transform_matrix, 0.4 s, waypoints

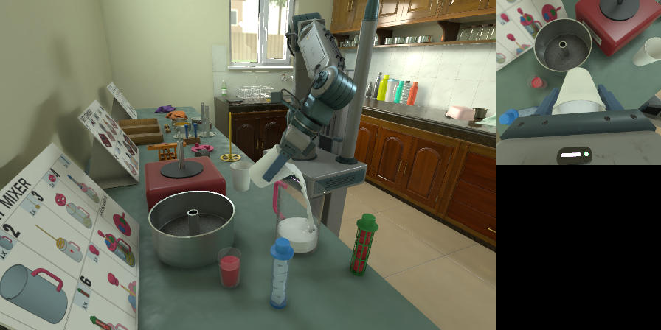R 453 381 204, 41 -33 -85, -63 -78 0, 75. Base. Camera 769 861 447, -43 -82 -38, -89 46 1
matrix: 0.657 -0.630 0.414 0.453 -0.534 -0.777 -0.333 0.381 0.531 -0.002 -0.847 0.204; gripper: 0.075
base: 0.000 0.000 0.000

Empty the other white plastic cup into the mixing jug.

matrix: 0.527 -0.629 0.571 0.450 -0.431 -0.777 -0.458 0.384 0.732 -0.004 -0.681 0.208; gripper: 0.070
